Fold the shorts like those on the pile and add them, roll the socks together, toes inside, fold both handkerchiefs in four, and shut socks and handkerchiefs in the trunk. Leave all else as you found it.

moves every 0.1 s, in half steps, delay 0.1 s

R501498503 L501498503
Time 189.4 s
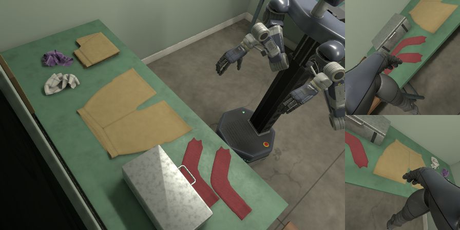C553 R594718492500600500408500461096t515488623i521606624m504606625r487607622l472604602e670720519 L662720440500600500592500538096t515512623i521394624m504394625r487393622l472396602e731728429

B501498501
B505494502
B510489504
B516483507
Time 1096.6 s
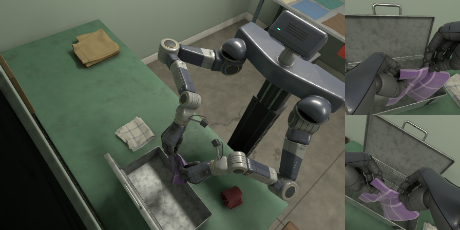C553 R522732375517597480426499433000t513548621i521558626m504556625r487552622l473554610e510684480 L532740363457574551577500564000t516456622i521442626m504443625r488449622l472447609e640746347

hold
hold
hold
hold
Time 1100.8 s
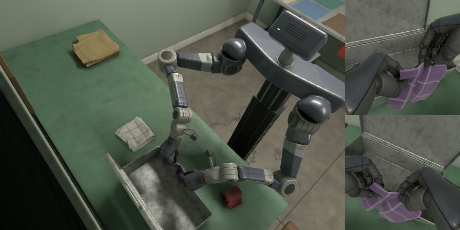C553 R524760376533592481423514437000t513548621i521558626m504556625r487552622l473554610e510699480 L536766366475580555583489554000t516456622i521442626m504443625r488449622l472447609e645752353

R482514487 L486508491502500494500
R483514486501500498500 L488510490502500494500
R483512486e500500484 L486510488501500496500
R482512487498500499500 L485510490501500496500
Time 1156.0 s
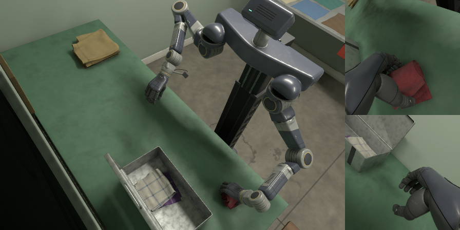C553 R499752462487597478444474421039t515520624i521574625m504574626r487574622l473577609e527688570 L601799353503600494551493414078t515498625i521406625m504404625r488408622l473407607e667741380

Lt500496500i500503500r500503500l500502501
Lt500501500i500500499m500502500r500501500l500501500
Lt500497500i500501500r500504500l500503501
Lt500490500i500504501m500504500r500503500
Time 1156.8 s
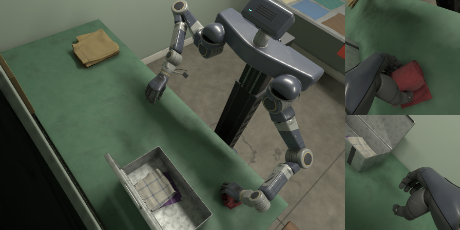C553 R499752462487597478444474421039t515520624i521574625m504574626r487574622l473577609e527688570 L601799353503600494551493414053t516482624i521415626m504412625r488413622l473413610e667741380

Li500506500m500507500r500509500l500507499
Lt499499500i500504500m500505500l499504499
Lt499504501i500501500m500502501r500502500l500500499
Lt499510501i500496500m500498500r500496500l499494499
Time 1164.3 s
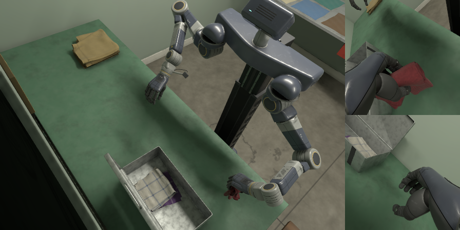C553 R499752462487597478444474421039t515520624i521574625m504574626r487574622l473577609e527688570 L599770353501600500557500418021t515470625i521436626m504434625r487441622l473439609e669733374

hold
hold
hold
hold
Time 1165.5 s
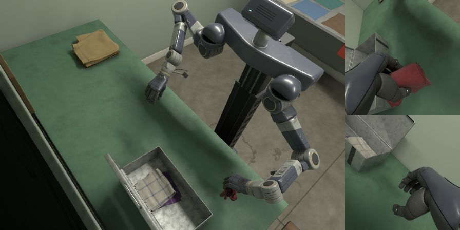C553 R499752462487597478444474421039t515520624i521574625m504574626r487574622l473577609e527688570 L593767352501600499571499430024t515473625i521434626m504433625r487434622l473432609e668734374

L477490497499478502500
L477490497499478502500i500501500
L477492497498478499500t500499500
L478494498498478499500m500501500r500501500l500501500
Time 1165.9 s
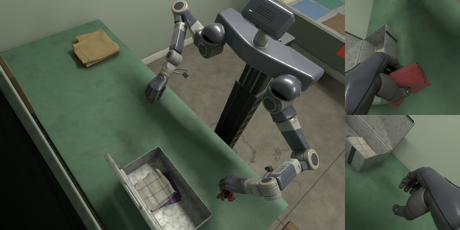C553 R499752462487597478444474421039t515520624i521574625m504574626r487574622l473577609e527688570 L588765351502600499582498443024t515473625i521434626m504434625r487433622l473431609e668734374

L478496498500476500500
L478496498500476500500
L478498498498478499500
L478498498498478499500e498498496
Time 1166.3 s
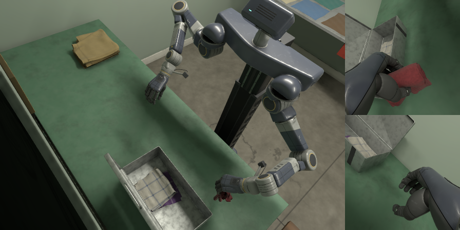C553 R499752462487597478444474421039t515520624i521574625m504574626r487574622l473577609e527688570 L583765350503600499591497458023t515473625i521434626m504434625r487434622l473432609e666735374

L480498499498478499500
L480498499498478499500
L480500502500478500500
L480500502500478500500
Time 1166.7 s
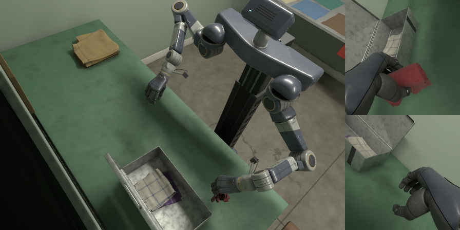C553 R499752462487597478444474421039t515520624i521574625m504574626r487574622l473577609e527688570 L578765349505600499597495474023t515473625i521434626m504434625r487434622l473432609e665735373

L479498501500478497500
L480498499500478497500
L480498499498478499500
L480500499498478499500
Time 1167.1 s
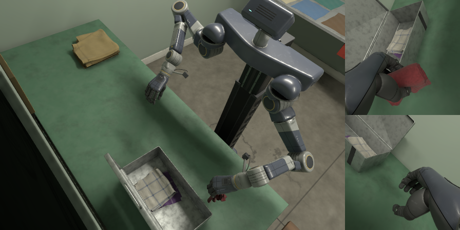C553 R499752462487597478444474421039t515520624i521574625m504574626r487574622l473577609e527688570 L573765349506600500599494491023t515473625i521434626m504434625r487434622l473432609e663736372

L480500499498478499500
L478498498498478499500
L477498497501476498500
L477498497501476498500
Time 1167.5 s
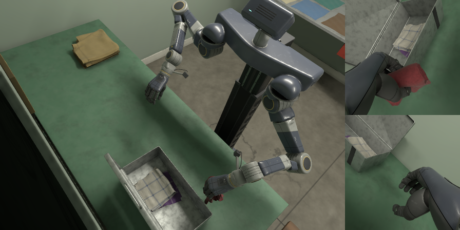C553 R499752462487597478444474421039t515520624i521574625m504574626r487574622l473577609e527688570 L568765349508600501599492508023t515473625i521434626m504434625r487434622l473432609e660737371

L475500495498478499500e482496488
L474500494499478502500e480494486
L472502490500478500500
L470502489500478500500
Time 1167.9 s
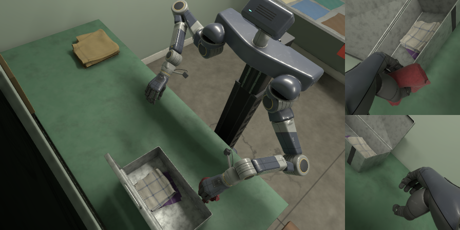C553 R499752462487597478444474421039t515520624i521574625m504574626r487574622l473577609e527688570 L562765347508600502596492525023t515473625i521434626m504434625r487434622l473432609e656736368

L469504487500478500500
L469506487499478502500
L470506486499478502500
L470506486500478500500
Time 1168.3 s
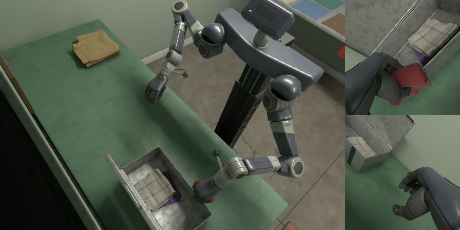C553 R499752462487597478444474421039t515520624i521574625m504574626r487574622l473577609e527688570 L555766344508600504591492541023t515473625i521434626m504434625r487434622l473432609e649736366

L471508484500482500500
L474510484499486502500
L474512484499490502500
L474514484500490500500
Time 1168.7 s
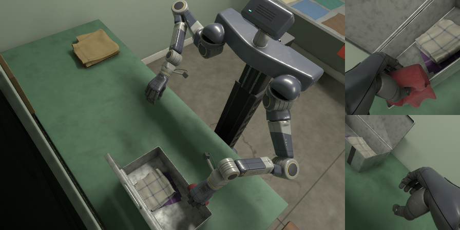C553 R499752462487597478444474421039t515520624i521574625m504574626r487574622l473577609e527688570 L549769340507600505585492552023t515473625i521434626m504434625r487434622l473432609e643736364

L476514482500490500500t500499499
L479516485500492500500
L486510491497494500500
hold
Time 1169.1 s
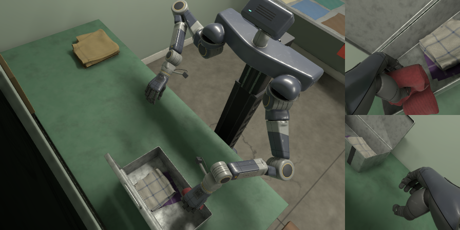C553 R499752462487597478444474421039t515520624i521574625m504574626r487574622l473577609e527688570 L543772337507600505581491558023t515472624i521434626m504434625r487434622l473432609e637736363

L503498503500500500500
L504498501
hold
hold
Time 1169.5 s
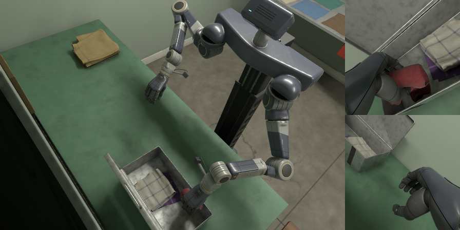C553 R499752462487597478444474421039t515520624i521574625m504574626r487574622l473577609e527688570 L543772337507600505581491558023t515472624i521434626m504434625r487434622l473432609e636736363

hold
hold
Lt499499501
hold
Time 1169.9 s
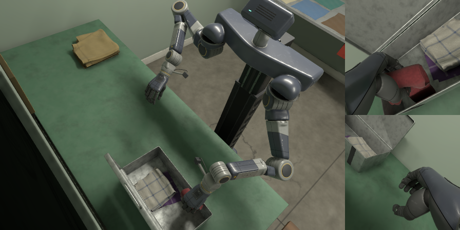C553 R499752462487597478444474421039t515520624i521574625m504574626r487574622l473577609e527688570 L543772337507600505581491558023t515472624i521434626m504434625r487434622l473432609e636736363

Lt500500501
Lt501500500
hold
Lt500500499
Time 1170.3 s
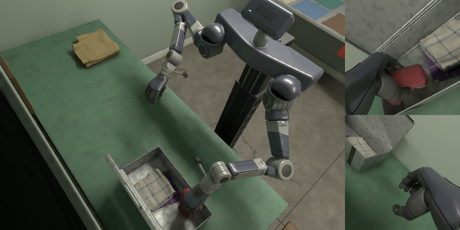C553 R499752462487597478444474421039t515520624i521574625m504574626r487574622l473577609e527688570 L543772337507600505581491558023t515472625i521434626m504434625r487434622l473432609e636736363

hold
hold
hold
hold
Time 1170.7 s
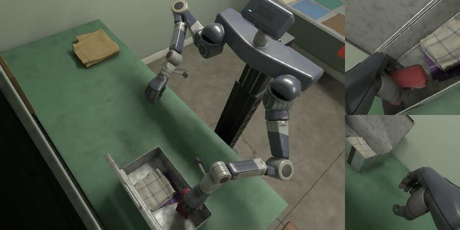C553 R499752462487597478444474421039t515520624i521574625m504574626r487574622l473577609e527688570 L543772337507600505581491558023t515473624i521434626m504434625r487434622l473432609e636736363

hold
hold
hold
hold
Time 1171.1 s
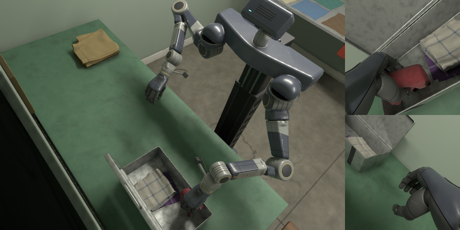C553 R499752462487597478444474421039t515520624i521574625m504574626r487574622l473577609e527688570 L543772337507600505581491558023t515473624i521434626m504434625r487434622l473432609e636736363

hold
hold
hold
hold
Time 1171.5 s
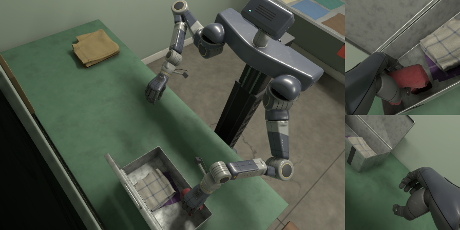C553 R499752462487597478444474421039t515520624i521574625m504574626r487574622l473577609e527688570 L543772337507600505581491558023t515473624i521434626m504434625r487434622l473432609e636736363

hold
hold
hold
hold
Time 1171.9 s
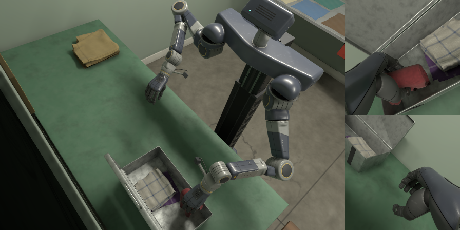C553 R499752462487597478444474421039t515520624i521574625m504574626r487574622l473577609e527688570 L543772337507600505581491558023t515473624i521434626m504434625r487434622l473432609e636736363

hold
hold
hold
hold
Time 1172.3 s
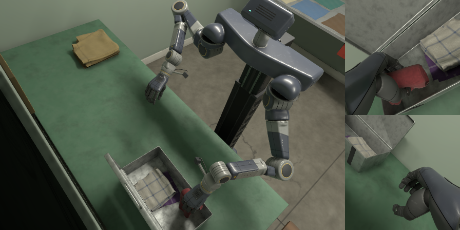C553 R499752462487597478444474421039t515520624i521574625m504574626r487574622l473577609e527688570 L543772337507600505581491558023t515473624i521434626m504434625r487434622l473432609e636736363

hold
hold
hold
hold
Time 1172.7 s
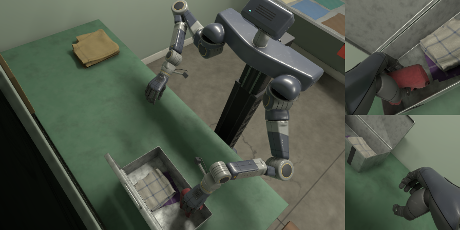C553 R499752462487597478444474421039t515520624i521574625m504574626r487574622l473577609e527688570 L543772337507600505581491558023t515473624i521434626m504434625r487434622l473432609e636736363

hold
hold
hold
hold
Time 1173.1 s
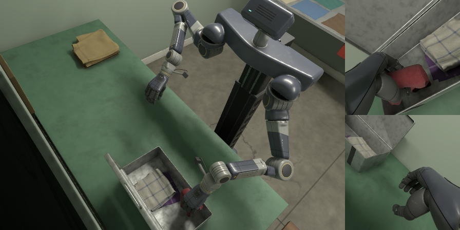C553 R499752462487597478444474421039t515520624i521574625m504574626r487574622l473577609e527688570 L543772337507600505581491558023t515473624i521434626m504434625r487434622l473432609e636736363

hold
hold
hold
hold
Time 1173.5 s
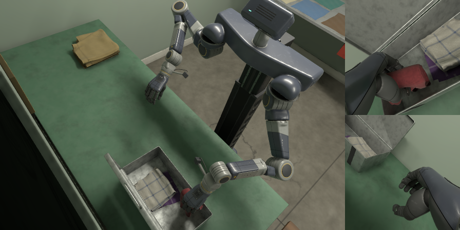C553 R499752462487597478444474421039t515520624i521574625m504574626r487574622l473577609e527688570 L543772337507600505581491558023t515473624i521434626m504434625r487434622l473432609e636736363

hold
hold
hold
L500508500e501496498
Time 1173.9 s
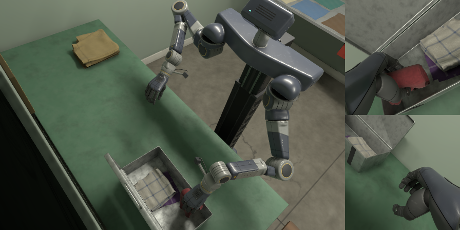C553 R499752462487597478444474421039t515520624i521574625m504574626r487574622l473577609e527688570 L543772337507600505581491558023t515473624i521434626m504434625r487434622l473432609e636736363

L498516499
L497518497500498500500
L494518498
L494516495499498502500
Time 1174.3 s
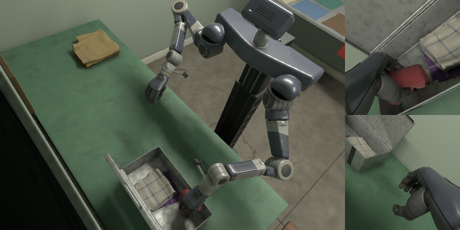C553 R499752462487597478444474421039t515520624i521574625m504574626r487574622l473577609e527688570 L542776336507600505580491559023t515473624i521434626m504434625r487434622l473432609e636736363

L492514494499496502500
L492512494
L491510492499498502500
L489510488499498502500
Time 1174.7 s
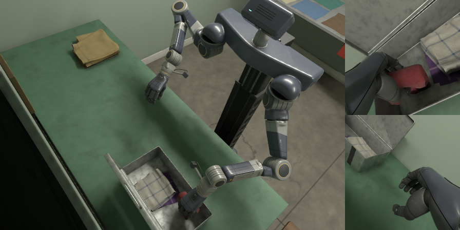C553 R499752462487597478444474421039t515520624i521574625m504574626r487574622l473577609e527688570 L540779335506600505579492560023t515473624i521434626m504434625r487434622l473432609e634737364

L488512490499498502500
L489512491499496502500
L489510491
L491510492499498502500
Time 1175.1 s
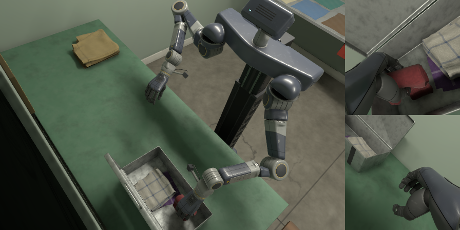C553 R499752462487597478444474421039t515520624i521574625m504574626r487574622l473577609e527688570 L537782332506600504578493562023t515473624i521434626m504434625r487434622l473432609e632737364

L492512491497498503500
L492512491
L489512491499498502500
L489512491499498502500
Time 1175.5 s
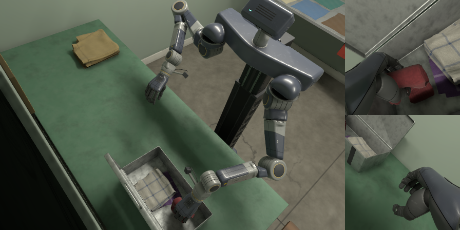C553 R499752462487597478444474421039t515520624i521574625m504574626r487574622l473577609e527688570 L535785330504600503577495563023t515473624i521434626m504434625r487434622l473432609e630738364

L491512492499498502500
L491512492497498503500
L491510492
L495506496
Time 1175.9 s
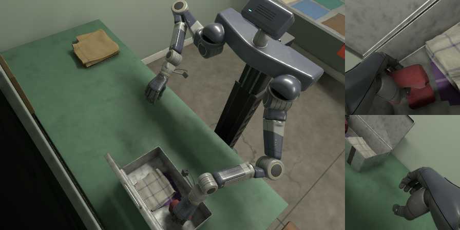C553 R499752462487597478444474421039t515520624i521574625m504574626r487574622l473577609e527688570 L532788328503600502576496564023t515473624i521434626m504434625r487434622l473432609e627738365

hold
hold
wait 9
L500492497499500502500
L498484496
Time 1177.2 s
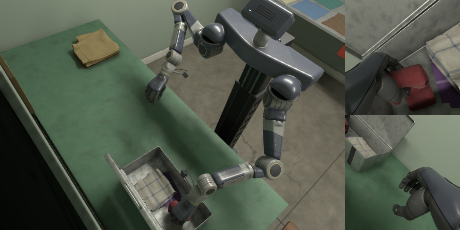C553 R499752462487597478444474421039t515520624i521574625m504574626r487574622l473577609e527688570 L531788328503600502576497565023t515473624i521434626m504434625r487434622l473432609e626738365

L495482496499498502500
L494482495499498502500e495488491
L494482495497500503500
R502498501 L494482495
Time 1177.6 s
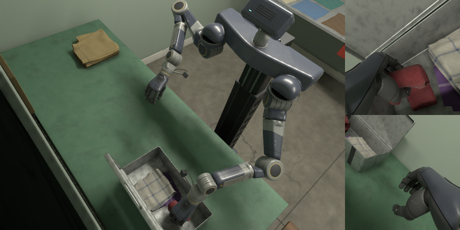C553 R499752462487597478444474421039t515520624i521574625m504574626r487574622l473577609e527688570 L530785326502600501576498565023t515473624i521434626m504434625r487434622l473432609e626737364

L494484495499500502500
L495484493499500502500
L495482493497500503500
L494480495
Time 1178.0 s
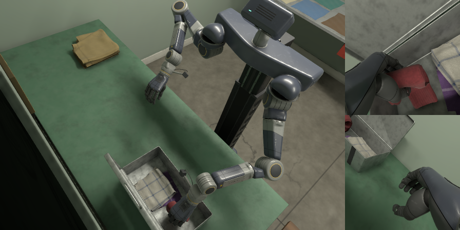C553 R499752462487597478444474421039t515520624i521574625m504574626r487574622l473577609e527687570 L528782325500600500576500565023t515473624i521434626m504434625r487434622l473432609e625735362

L494480495499500502500
L494482495497500503500
L494486495
L492490494497500503500
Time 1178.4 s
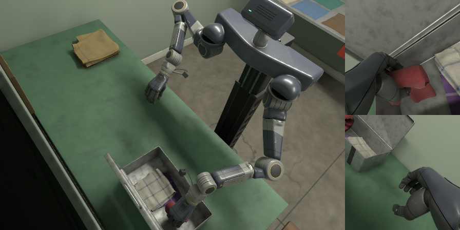C553 R499752462487597478444474421039t515520624i521574625m504574626r487574622l473577609e527687570 L527778324498600498576502565023t515473624i521434626m504434625r487434622l473432609e624734362

L491496492497500503500
L490500490497500503500
L490502490497500503500
L489502491497500503500
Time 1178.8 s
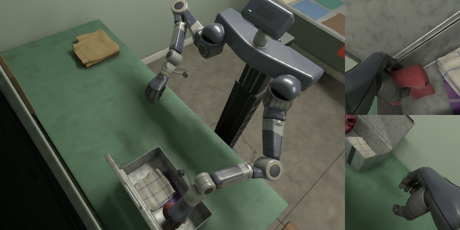C553 R499752462487597478444474421039t515520624i521574625m504574626r487574622l473577609e527687570 L524777322496600497576505565023t515473624i521434626m504434625r487434622l473432609e622733361

L494502495
L498500499499500502500
hold
hold
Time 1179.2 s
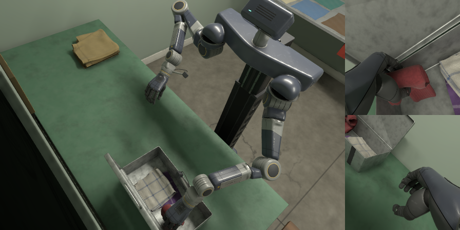C553 R499752462487597478444474421039t515520624i521574625m504574626r487574622l473577609e527687570 L522777320495600496576507565023t515473624i521434626m504434625r487434622l473432609e621733361

hold
hold
hold
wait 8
L498504499
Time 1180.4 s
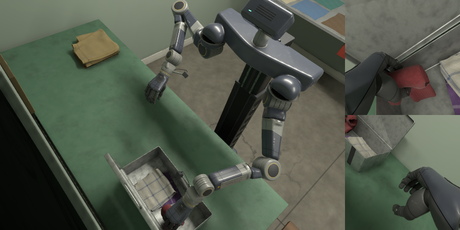C553 R499752462487597478444474421039t515520624i521574625m504574626r487574622l473577609e527687570 L522778320495600495576507565023t515473624i521434626m504434625r487434622l473432609e621733362

L497510497
L497514497
L497514497
L498514499
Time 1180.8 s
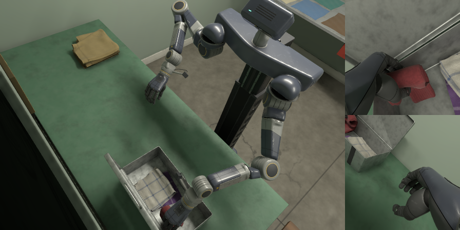C553 R499752462487597478444474421039t515520624i521574625m504574626r487574622l473577609e527687570 L521780319495600496576507565023t515473624i521434626m504434625r487434622l473432609e620733362

L500512500
L503514500
L503514500e500498500
L502514501
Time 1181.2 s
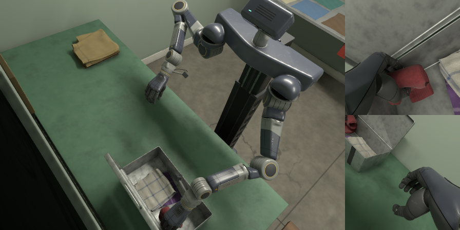C553 R499752462487597478444474421039t515520624i521574625m504574626r487574622l473577609e527687570 L521784319495600496576507565023t515473624i521434626m504434625r487434622l473432609e619734363

L503512500
L502514501
L502518501
L500512500
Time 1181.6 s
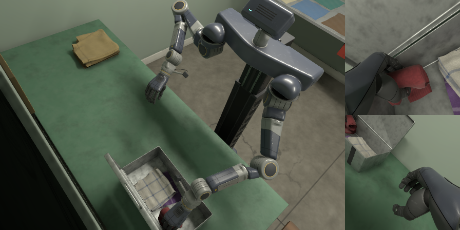C553 R499752463487597478444474421039t515520624i521574625m504574626r487574622l473577609e527687570 L521787319494600495576507565023t515473624i521434626m504435625r487434622l473432609e619735363

hold
hold
Lm500498501
Lm500497501
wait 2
L506506502496500505500
L509514505492500509500
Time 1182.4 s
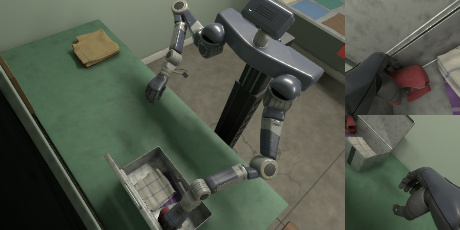C553 R499752462487597478444474421039t515520624i521574625m504574626r487574622l473577609e527687570 L521788319495600495576507565023t515473624i521434626m504435626r487434622l473432609e619735363

L511516506493500512500m500499500
L508514506492500509500m500501499
L506516505495500506500
L502516504496500505500m500501500
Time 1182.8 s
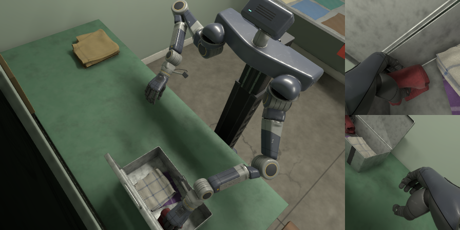C553 R499752462487597478444474421039t515520624i521574625m504574626r487574622l473577609e527687570 L522791320487599490575516564024t515473624i521434626m504433626r487434622l473432609e623740367

L503516503496500505500
L503516503
L504518501497500503500
L502516501497500503500
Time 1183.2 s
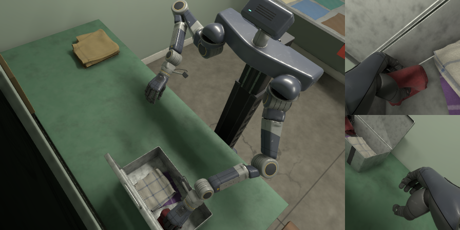C553 R499752462487597478444474421039t515520624i521574625m504574626r487574622l473577609e527687570 L522795320484598487574520564023t515473624i521434626m504434626r487434622l473432609e624743369

L502510501
hold
hold
hold
hold
